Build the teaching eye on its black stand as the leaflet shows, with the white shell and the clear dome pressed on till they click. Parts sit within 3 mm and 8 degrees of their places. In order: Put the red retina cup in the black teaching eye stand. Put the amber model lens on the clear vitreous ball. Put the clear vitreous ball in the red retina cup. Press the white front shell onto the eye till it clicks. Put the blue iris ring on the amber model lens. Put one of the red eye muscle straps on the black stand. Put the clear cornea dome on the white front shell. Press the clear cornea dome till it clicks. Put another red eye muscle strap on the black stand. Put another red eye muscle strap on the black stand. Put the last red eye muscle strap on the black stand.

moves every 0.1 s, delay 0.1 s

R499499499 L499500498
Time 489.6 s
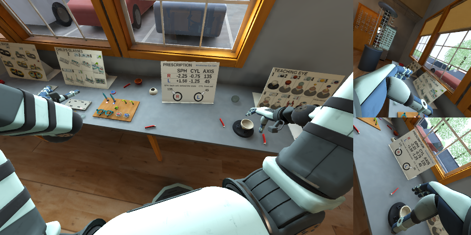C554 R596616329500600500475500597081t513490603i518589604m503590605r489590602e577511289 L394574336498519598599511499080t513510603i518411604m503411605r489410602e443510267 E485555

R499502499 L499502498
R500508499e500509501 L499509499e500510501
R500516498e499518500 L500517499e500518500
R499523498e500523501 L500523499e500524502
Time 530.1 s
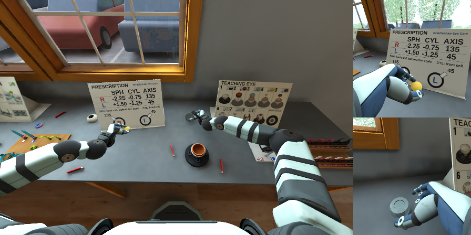C548 R532643382444571543561500579047t513498604i513580605m505537563r492534556e593583299 L437622341552567553571500430013t513478604i513442605m505463557r492465550e378572254 E500549

hold
R501500500
hold
hold
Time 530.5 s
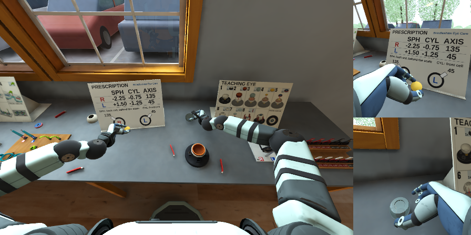C548 R532643382444571543561500579047t513498604i513580605m505537563r492534556e593583299 L437622341552567552571500430013t513478604i513442605m505463557r492465550e378572254 E500549

hold
R493507506
R486515513
R488519511
R494517505
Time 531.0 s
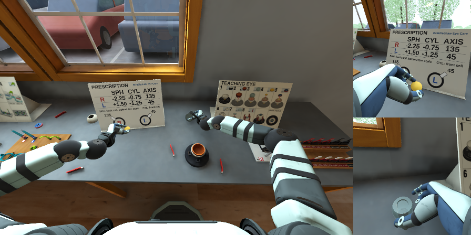C548 R529646385444571543561500579047t513498604i513580605m505537563r492534556e589585301 L437622341552567553571500430013t513478604i513442605m505463557r492465550e378572254 E500549

R499509501
R501502499
R501501499500499500500
Rt500502500i500497500
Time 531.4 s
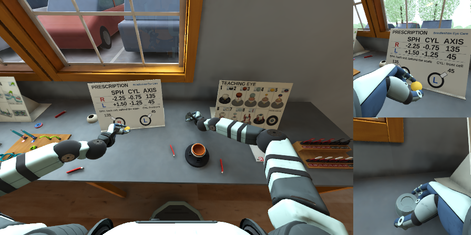C548 R527651387444571543561500579047t513499604i513580605m505537562r492534556e586588302 L437622341552567553571500430013t513478604i513442605m505463557r492465550e378572254 E500549

R500500499500500500500t500505500i500494500
Rt500505500i500494500
Rt500505500i500494500
Rt500504500i500494500
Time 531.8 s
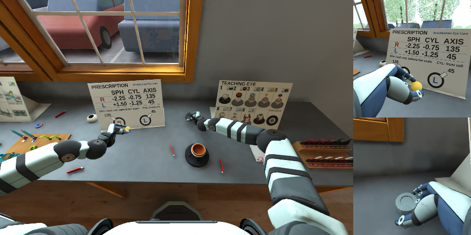C548 R527651387444571543561500579041t513502604i513575605m505537562r492534556e586588302 L437622341552567552571500430013t513478604i513442605m505463557r492465550e378572254 E500549

Rt500504500i500498500
Rt500504500
Rt500501500i500496500
Rt500505500i500491500m500500498r500500498
Rt500506500i500490500m500500497
Rt500508500i501490500r500500497
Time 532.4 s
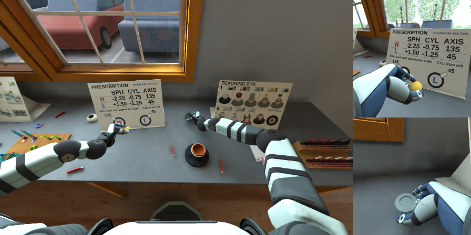C548 R527651387444571543561500579035t513506604i512570605m505537561r492534554e586588302 L437622341552567553571500430013t513478604i513442605m505463557r492465550e378572254 E500549

R501499499t500509500m500500497
Rr500500498
Rm500500497r500500498
hold
Ri500492499m500500497r500500498
hold
Rt501509500m500500498r500500498
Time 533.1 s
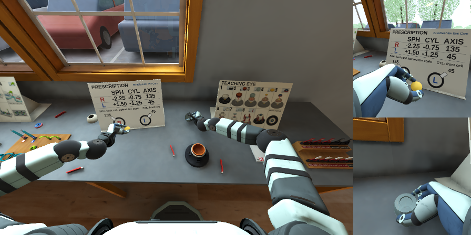C548 R527651387444571543561500579035t513505605i513569605m505537556r492534551e586588302 L437622341552567553571500430013t513478604i513442605m505463557r492465550e378572254 E500549

hold
R501499498
Rm500501499r500501499
hold
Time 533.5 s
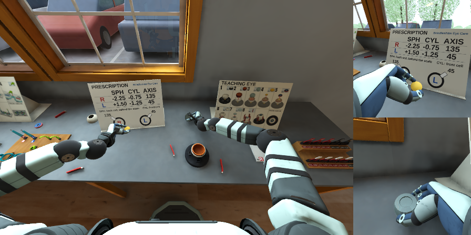C548 R527651387444571543561500579035t513505605i512569605m505537554r492534549e586588302 L437622341552567553571500430013t513478604i513442605m505463557r492465550e378572254 E500549

hold
R501489499
R503479497500499500500
R510474486500497500500
R518475472500494500500
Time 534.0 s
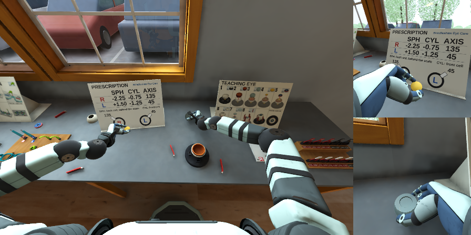C548 R528647386444571543560500580036t513505605i512569605m505538554r492535548e587585302 L437622341552567552571500430013t513478604i513442605m505463557r492465550e378572254 E500549

R523477464501491500500e543487475
R525479460501490500500
R525480459500490500500
R525480459500490500500
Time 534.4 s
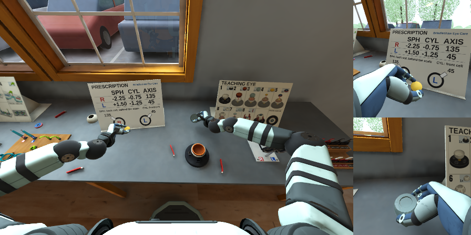C548 R536638373440571537551499586036t513505605i512569605m505538554r492535548e604579292 L437622341552567553571500430013t513478604i513442605m505463557r492465550e378572254 E500549

R524481458500490500500
R522482456500490500500
R517486454500488500500
R513489452500486500500
